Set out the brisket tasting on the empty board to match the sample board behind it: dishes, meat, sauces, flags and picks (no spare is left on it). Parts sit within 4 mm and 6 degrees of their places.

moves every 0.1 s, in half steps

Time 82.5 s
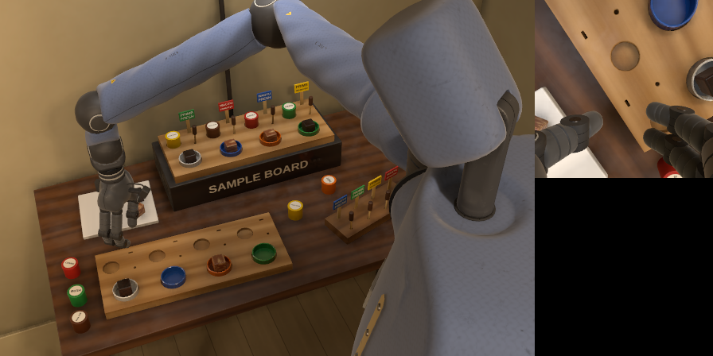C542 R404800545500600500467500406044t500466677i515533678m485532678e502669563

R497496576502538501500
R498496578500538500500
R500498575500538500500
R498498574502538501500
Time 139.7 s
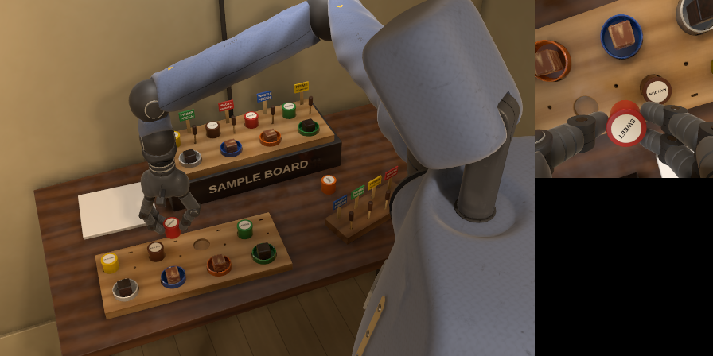C542 R435796544500600500401500511031t500473676i515526678m485527678e532673573

R553510507501538498500
R549510506500538500500
R543512505500538500500
R535516503500538500500e526504504
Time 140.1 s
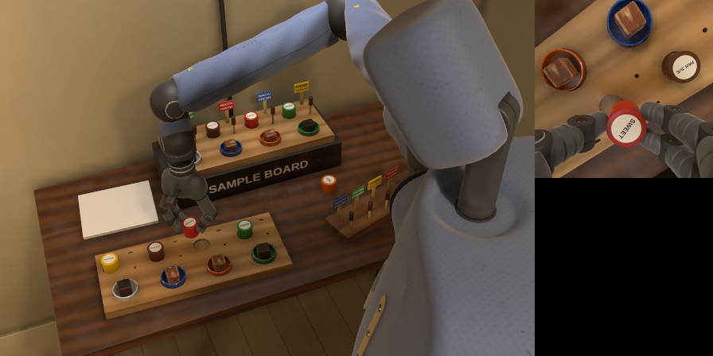C542 R445799546500600500408500538031t500473676i515526678m485527678e541674575

R525518501500538500500e516504502
R517516500500536500500
R511516500500530500500
R507510498500522500500
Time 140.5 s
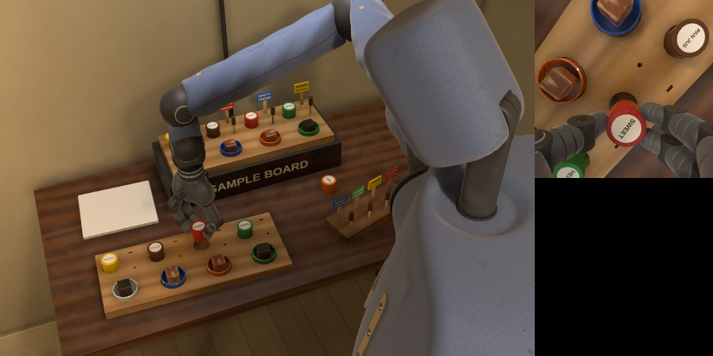C542 R449804547500600500421500561031t500473676i515526678m485527678e544675575

R503504497
hold
hold
hold
R500504494501500503500
